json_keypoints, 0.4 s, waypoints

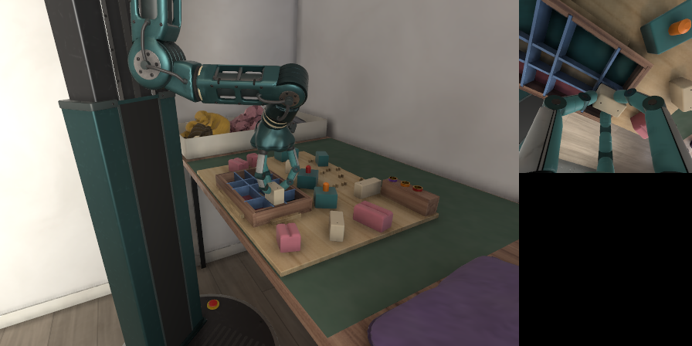R 215 107 87, 0 0 -100, 81 -58 0, 29, tips 0 -23 152, 20 12 152, -20 11 152. Base. Camera 488 -470 374, -44 82 -37, 89 46 -2
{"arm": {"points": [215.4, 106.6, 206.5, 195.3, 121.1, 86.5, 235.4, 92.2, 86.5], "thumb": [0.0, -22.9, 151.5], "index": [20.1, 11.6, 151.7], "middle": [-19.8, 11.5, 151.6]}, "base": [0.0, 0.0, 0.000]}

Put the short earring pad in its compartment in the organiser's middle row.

{"arm": {"points": [215.3, 106.8, 184.2, 201.1, 117.0, 64.2, 229.4, 96.6, 64.2], "thumb": [0.0, -14.3, 147.8], "index": [6.2, 5.7, 145.7], "middle": [-6.9, 5.5, 145.5]}, "base": [-0.1, 0.0, 0.000]}
